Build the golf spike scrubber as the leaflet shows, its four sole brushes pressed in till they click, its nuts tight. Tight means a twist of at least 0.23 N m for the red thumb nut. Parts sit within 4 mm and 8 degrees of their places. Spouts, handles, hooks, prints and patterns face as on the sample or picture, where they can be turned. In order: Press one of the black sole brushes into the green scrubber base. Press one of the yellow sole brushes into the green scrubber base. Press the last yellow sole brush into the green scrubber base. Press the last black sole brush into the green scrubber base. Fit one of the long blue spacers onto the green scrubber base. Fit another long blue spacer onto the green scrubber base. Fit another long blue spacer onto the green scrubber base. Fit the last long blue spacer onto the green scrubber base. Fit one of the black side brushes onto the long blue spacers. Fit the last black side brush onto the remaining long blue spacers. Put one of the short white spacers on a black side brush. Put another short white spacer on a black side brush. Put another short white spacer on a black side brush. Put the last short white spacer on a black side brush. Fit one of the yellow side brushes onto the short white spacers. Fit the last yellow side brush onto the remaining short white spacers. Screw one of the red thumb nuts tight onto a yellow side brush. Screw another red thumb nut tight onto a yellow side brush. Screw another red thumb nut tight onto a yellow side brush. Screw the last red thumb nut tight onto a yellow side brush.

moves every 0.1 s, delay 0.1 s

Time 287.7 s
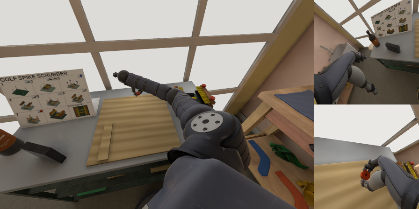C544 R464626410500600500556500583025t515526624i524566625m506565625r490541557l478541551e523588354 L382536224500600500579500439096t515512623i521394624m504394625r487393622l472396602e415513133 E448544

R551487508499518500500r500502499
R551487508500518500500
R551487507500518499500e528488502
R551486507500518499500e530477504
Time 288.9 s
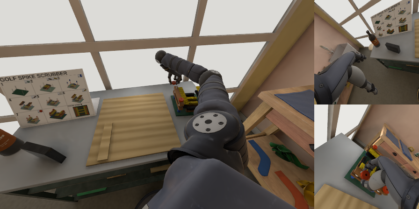C544 R530609420500600500599500514025t515526624i524566625m506565625r490543556l478542551e557564355 L382536224500600500579500439096t515512623i521394624m504394625r487393622l472396602e415513133 E448544

R504512501500502499500
hold
Rt500515497
R500499499
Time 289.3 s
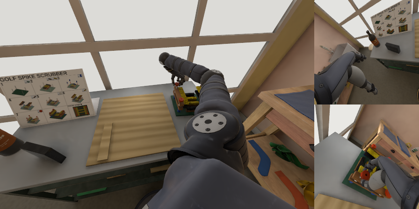C544 R534613421500600500600500509025t515526624i524566625m506565625r490543556l478542551e558565355 L382536224500600500579500439096t515512623i521394624m504394625r487393622l472396602e415513133 E448544

R500500499
R500502499
R500505499
R500506499
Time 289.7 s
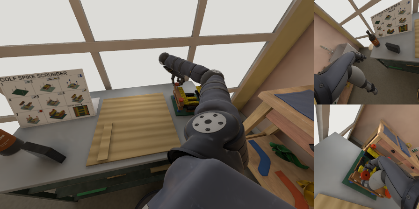C544 R534613421500600500600500509025t514526624i524566625m506565625r490543556l478542551e558565355 L382536224500600500579500439096t515512623i521394624m504394625r487393622l472396602e415513133 E448544

R500506500
R500506500
R500506500
R500504500
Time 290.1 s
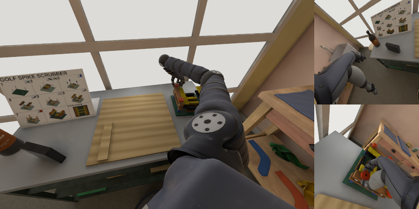C544 R534616421500600500600500509025t514526624i524566625m506565625r490543556l478542551e558565355 L382536224500600500579500439096t515512623i521394624m504394625r487393622l472396602e415513133 E448544

hold
hold
hold
R500503500
R500505500500502500500
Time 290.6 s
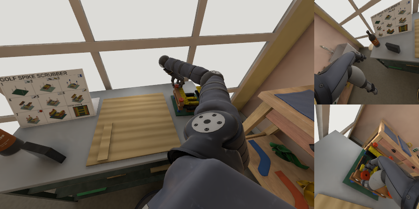C544 R534617421500600500600500509025t514526624i524566625m506565625r490543556l478542551e558566355 L382536224500600500579500439096t515512623i521394624m504394625r487393622l472396602e415513133 E448544

R500504500500514500500t502515496
R500502499500527500500e476503508
R499503499499532500500t503515496e471492510
R499502500499531500500m500494498e470485510
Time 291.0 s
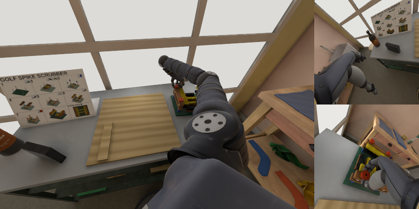C544 R534618421500600500599500489024t514526624i524566625m506565625r490543556l478542551e553567357 L382536224500600500579500439096t515512623i521394624m504394625r487393622l472396602e415513134 E448544

R500501500500522500500
R500501500500510500500
hold
hold
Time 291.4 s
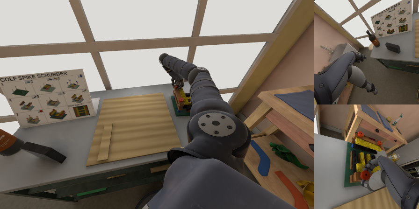C544 R534618421500600500591500459024t514526624i524566625m506565625r490543556l478542551e544564359 L382536224500600500579500439096t515512623i521394624m504394625r487393622l472396602e415513133 E448544

R504499498t501510498i499494499m500496499e507494498
R508497498500499500500t500502500i500499500m500499500e510492499
R514497504500493500500t500499500i500502500m500502500
R520498509500487500500t500500499i500504500m500504500
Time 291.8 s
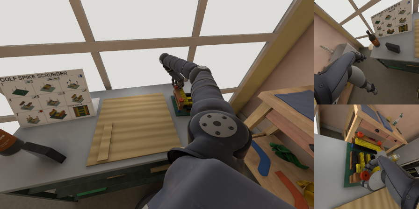C544 R535618420500600500591500459026t514523625i524565625m506564625r490543556l478542551e546562359 L382536224500600500579500439096t515512623i521394624m504394625r487393622l472396602e415513133 E448544

R524499508500484500500t502501499i500505500m500505500
R526499502500483499500t501503499i500507500m500507500r500499501l500500501
R522499494500483499500t500505499i500507500m500507500r500498504l500500503 L502499500
R515499488500482500500t496507499r500499503l500499503
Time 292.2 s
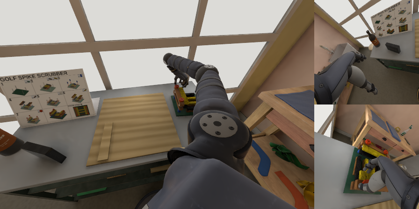C544 R543617423500600500598500481043t519512625i524570625m506570625r490543556l478542551e554560357 L382536224500600500579500439096t515512623i521394624m504394625r487393622l472396602e415513133 E448544

R503499484500481500500t492506499r500499506l501498505
R493499483500481500500t490501500r500499505l501498504
R485500488500482500500t491497500r500500504l500500503 L498501498
R480501497500482500500t495495500r500500502l500500502
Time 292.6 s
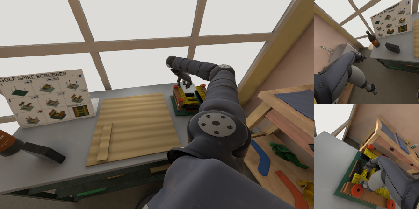C544 R545617419500600500600500506036t516524623i524575625m506575625r490541563l479539557e565558352 L382536224500600500579500439096t515512623i521394624m504394625r487393622l472396602e414513134 E448544

R481501506499482500500t500496500r500500502l500500502
R484501513499482500500t503497501
R489500518500483500500t505498501
R495500522501483500500t506499501
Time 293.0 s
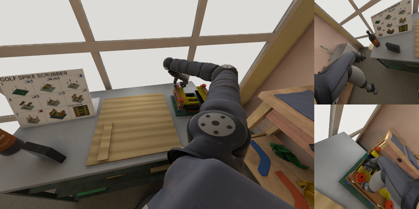C544 R538618420500600499594500533041t510519624i524575625m506575625r490541565l478539559e567558352 L382536224500600500579500439096t515512623i521394624m504394625r487393622l472396602e415513133 E448544

R503500522501483500500t507502501
R510501519500483500500t506506500
R516501512500483500500t503507500
R519500504501483500500t501508499
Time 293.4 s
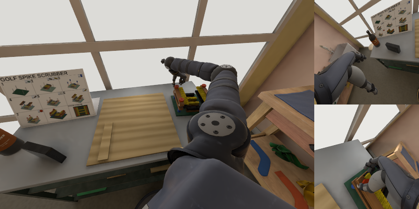C544 R538617428500600499583500556047t517513625i524575625m506575625r490541566l478539559e567558352 L382536224500600500579500439096t515512623i521394624m504394625r487393622l472396602e416513133 E448544

R517500495501483500500t497508499
R514501487500483500500t493505499
R505501481499483500500t491499500
R494501480500482500500t489493501
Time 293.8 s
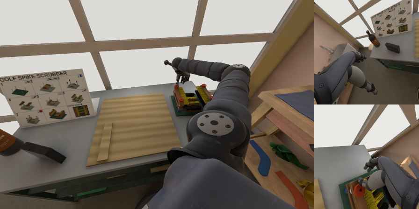C544 R543617428500600500566500575032t523528623i524575625m506575625r490541566l478539559e576554345 L382536224500600500579500439096t515512623i521394624m504394625r487393622l472396602e415513133 E448544

R484501486500482500500t492490501
R478502493500483500500t496489501
R477501501500483500500t499491501
R479501508500483500500t503493501
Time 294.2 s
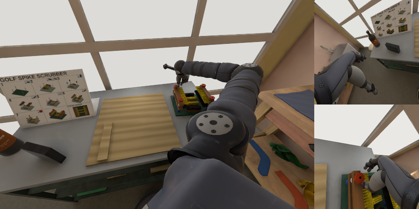C544 R538618423500600500544500590038t509522623i524575625m506575625r490541566l478539559e581552342 L382536224500600500579500439096t515512623i521394624m504394625r487393622l472396602e415513134 E448544

R484501514500483500500t505497501
R490500518500483500500t507501501
R499501519500483501500t506505501
R507501517500483500500t504509500
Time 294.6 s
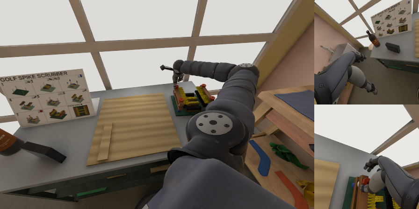C544 R531618428500600500519500598051t513509625i524575625m506575625r490541566l478539559e579553344 L382536224500600500579500439096t515512623i521394624m504394625r487393622l472396602e415513134 E448544

R514501511500483500500t500511500
R519501504500483500500t496510499
R522501494501483500500t492508499e516496486 Le500500500
R518501485501483500500t490500500 L503499500
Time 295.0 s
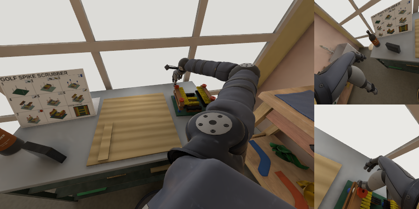C544 R534618432500600499493501600037t524523624i524575625m506575625r490541566l478539559e581552343 L382536224500600500579500439096t515512623i521394624m504394625r487393622l472396602e416513133 E448544

R507501479500483500500t491492501 L502499499
R496502477500483500500t495488501
R485501481500482500500t498489501 L498501498
R478500487499482500500t501491501
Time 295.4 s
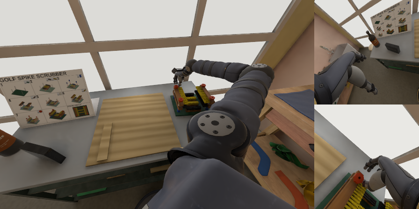C544 R536618426500600501468499595035t511525623i524575625m506575625r490541566l478539559e586550337 L382536224500600500579500439096t515512623i521394624m504394625r487393622l472396602e414513133 E448544

R477500496499483500500t504494501
R479501503500483500500t506498500
R484501510500483500500t506502500
R489501515500483500500t504506500
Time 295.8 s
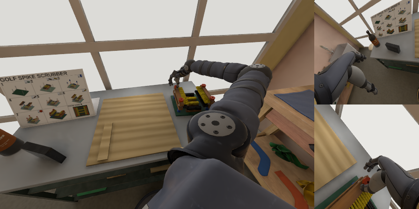C544 R527618423500600500444500583049t512511624i524575625m506575625r490541566l478539559e584552339 L382536224500600500579500439096t515512623i521394624m504394625r487393622l472396602e415513133 E448544

R498501517500483500500t501510500 L499500501
R507501517500484500500t496511500
R519501516500490500500t492507499
R529501512t491502500 L503499502
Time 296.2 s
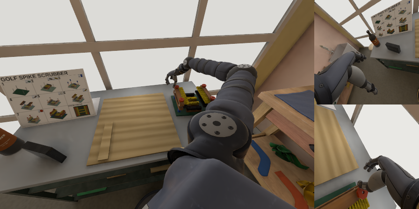C544 R525618429500600500425500566039t523521624i524575625m506575625r490541566l478539559e578554345 L382536224500600500579500439096t515512623i521394624m504394625r487393622l472396602e416513134 E448544

R531502497t492497500
R525501482t496495500
R509499473t500496500 L500500497
R497499472500497500500t502497500
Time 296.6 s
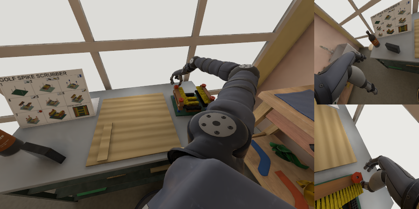C544 R535619428500600500423500564038t513522624i524575625m506575625r490541566l478539559e581553342 L382536224500600500579500439096t515512623i521394624m504394625r487393622l472396602e415513133 E448544

R495500483500483500500
R499501495500468499500
R499501502500459500500
R499501502499456500500
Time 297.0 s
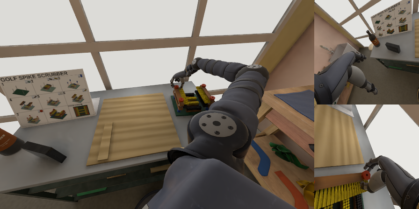C544 R535618421501600500410500543041t514519624i524575625m506575625r490541566l478539559e583553341 L382536224500600500579500439096t515512623i521394624m504394625r487393622l472396602e415513134 E448544

R499499500500468501500
R499498499500486501500
hold
hold
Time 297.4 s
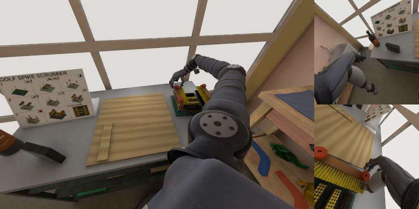C544 R534618420499600500400499499041t514519624i524575625m506575625r490541566l478539559e572556348 L382536224500600500579500439096t515512623i521394624m504394625r487393622l472396602e415513133 E448544

hold
hold
L499500501
R500501501
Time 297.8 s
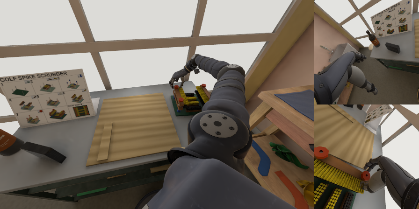C544 R534618420499600500400499499041t514519624i524575625m506575625r490541566l478539559e571556349 L382536224500600500579500439096t515512623i521394624m504394625r487393622l472396602e415513133 E448544

hold
hold
hold
R500500500500502499500t501505500i499494500m500495500
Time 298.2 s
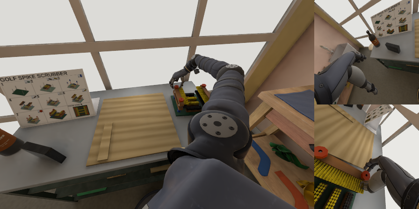C544 R534618421499600500400499499041t514519624i524575625m506575625r490541566l478539559e571556349 L382536224500600500579500439096t515512623i521394624m504394625r487393622l472396602e415513133 E448544

R500499500500504499500t501511500i499488500m500488500
R500498500500508500500t500511500i500489500
R500499500500514501500t500505499i500497499m500498499
R501500500500525500500t502515496i499496498m500496497r500500498l501500498
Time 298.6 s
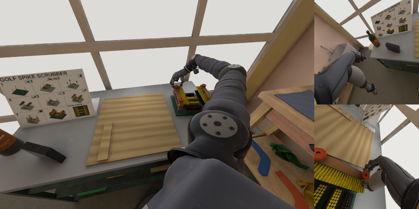C544 R534618421500600500400500506027t515525625i524567626m506567626r490541566l478539559e573556348 L382536224500600500579500439096t515512623i521394624m504394625r487393622l472396602e415513133 E448544

R501500500500535500500t503524492i498491496m500491495r500500497
R501499500501540500500t503524492i498489496m500489495l501500497e528492477
R500499500501540500500t503524492i498487496m499487495r500500497
R500499500500537500500r500500497l500500498
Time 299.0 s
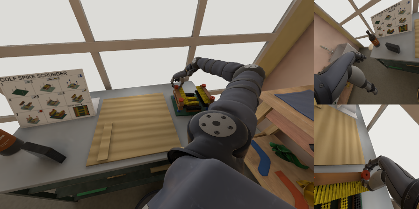C544 R534618421501600500414501551025t515528623i524567625m507568625r490541563l479539557e584552340 L382536224500600500579500439096t515512623i521394624m504394625r487393622l472396602e415513133 E448544

R500499501500534500500r500500497l500500498
R500499501500532500500r500500497l500501498
R500499500500531501500
R501499500500532501500m500488496r500501497l500501498
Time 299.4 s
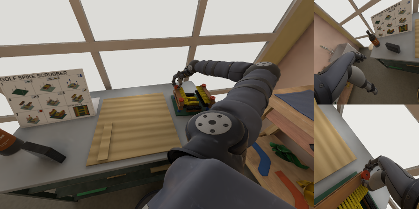C544 R534618421501600499450501587024t515528624i523566625m506567624r490541560l479540554e588548336 L382536224500600500579500439096t515512623i521394624m504394625r487393622l472396602e415513133 E448544

R501499500500535500500
R501499501501538500500
R501498501501528500500r499501499l500501498
hold
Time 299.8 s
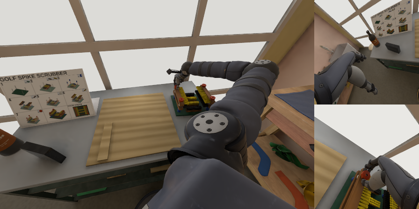C544 R534618421500600500498500600024t513528624i524566625m506568625r491541557l479541552e586547337 L382536224500600500579500439096t515512623i521394624m504394625r487393622l472396602e415513133 E448544

R502499501500503500500
Rt507525492i498489497m499487495r500501499
hold
R502499500500502500500
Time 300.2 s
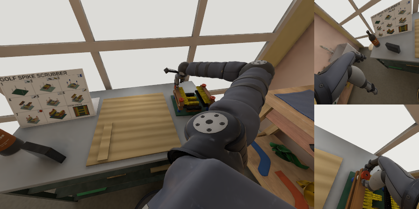C544 R534618421500600500509500600024t513527624i524566625m506568625r490542556l478542551e585548338 L382536224500600500579500439096t515512623i521394624m504394625r487393622l472396602e415513133 E448544

R502499500500516500500
R502499500500534500500
R502499500500544500500
R502499500500546500500
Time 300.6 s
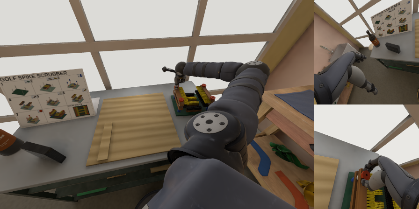C544 R534618421500600500533500595024t513528624i524566625m506568625r490543556l478542551e582550341 L382536224500600500579500439096t515512623i521394624m504394625r487393622l472396602e415513133 E448544

R502499499500532499500t509525492
R502499499499513499500
Rt512525491
R503499498500501500500
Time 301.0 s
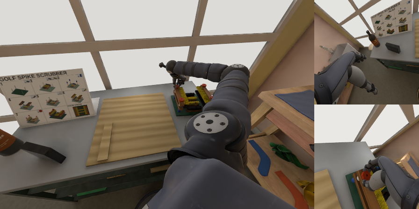C544 R534618421500600500570500571024t510527624i524565625m506568625r490543556l478542551e575555347 L382536224500600500579500439096t515512623i521394624m504394625r487393622l472396602e416513133 E448544

hold
Rt513526491m499486495
Rt513528490i498489497m499485494
R503499498499509500500t513531488i498487496m499483493
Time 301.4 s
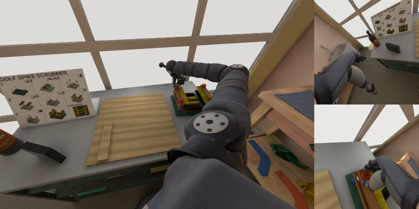C544 R534618421500600500570500571024t511527624i524565625m506568625r490543556l478542551e574555347 L382536224500600500579500439096t515512623i521394624m504394625r487393622l472396602e415513133 E448544

R503499499499518500500t513532487
R502499499500523500500t513532487i497486495
R502499498500524499500
R502499498500524500500
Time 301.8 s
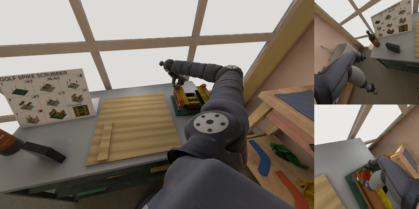C544 R534618421500600500584500555023t512527624i524564625m507568625r490543556l478542551e570558350 L382536224500600500579500439096t515512623i521394624m504394625r487393622l472396602e415513133 E448544

R502499498499524500500e480506510
R502499498499517500500t515533486
hold
R502499497500503500500t518533486m499482492
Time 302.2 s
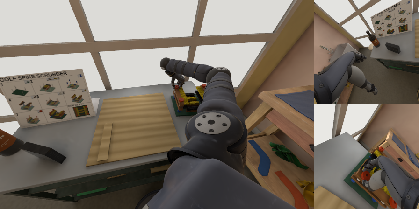C544 R534619421500600500596500528023t510528624i524564625m507568625r490543556l478542551e563561353 L382536224500600500579500439096t515512623i521394624m504394625r487393622l472396602e415513133 E448544

hold
hold
R502499497499507500500t519533485m498482492
R502499497499514500500
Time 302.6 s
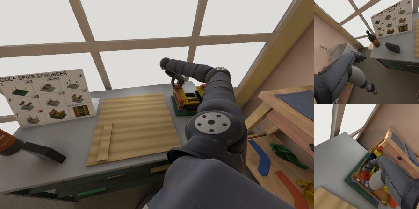C544 R534619421500600501596500527023t510528624i524564625m507568625r490543556l478542551e562561353 L382536224500600500579500439096t515512623i521394624m504394625r487393622l472396602e415513133 E448544

R502499498500518500500
R501499498500519500500
R501499497499514500500
hold
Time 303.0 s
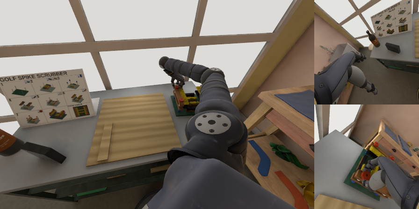C544 R534619421500600501600500505023t511528623i525564625m507568625r490543556l478542551e557563355 L382536224500600500579500439096t515512623i521394624m504394625r487393622l472396602e415513133 E448544

hold
R501499497500502500500
hold
Rt516528489i496488496m499484493
R502498497499495500500t508512498i498495499m499493498
